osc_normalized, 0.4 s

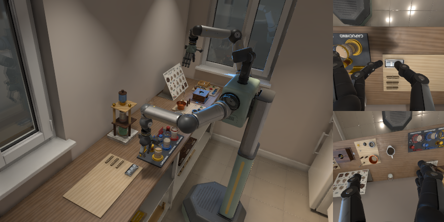R 527 -198 560, 0 0 -100, 0 100 0, 126, tips 0 -75 145, 23 74 147, 0 74 147, -23 74 147. L 425 535 180, -6 0 -100, 0 100 0, 26, tips 0 23 145, 23 -103 129, 0 -21 146, -23 -102 129. Base. Camera -191 1505 1198, 39 -76 -52, -86 -50 9

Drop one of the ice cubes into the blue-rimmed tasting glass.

[-0.007, 0.018, 0.005, 0.000, 0.000, 0.000, -1.00, 0.000, 0.000, 0.000, 0.000, 0.000, 0.000, 0.000, 0.000, 0.000, 0.000, 0.000, 0.000, -0.007, 0.014, -0.005, -0.004, -0.002, 0.000, 0.59, 0.000, 0.000, 0.000, 0.000, 0.000, 0.000, 0.000, 0.000, 0.000, 0.000, 0.000, 0.000, -0.002, 0.003, 0.001]
